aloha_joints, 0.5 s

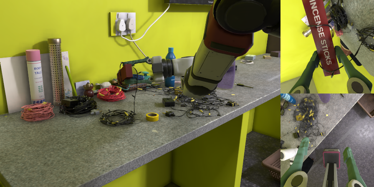R joints 89 12 33 -157 105 -145, 620 -50 300, 22 12 -97, -31 -93 -18, 100. L joints 43 10 39 -70 -93 -10, 532 439 153, -2 99 -12, -33 -12 -94, 43. Torso joints 699. Camera -392 372 355, 96 3 -29, 3 -100 0
[0.750, 0.171, 0.675, -1.229, -1.622, -0.167, 0.43, 1.553, 0.215, 0.574, -2.742, 1.830, -2.527, 1.00, 0.699]

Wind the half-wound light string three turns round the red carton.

[0.752, 0.166, 0.689, -1.283, -1.603, -0.538, 0.33, 1.552, 0.215, 0.578, -2.742, 1.832, -2.526, 1.00, 0.699]
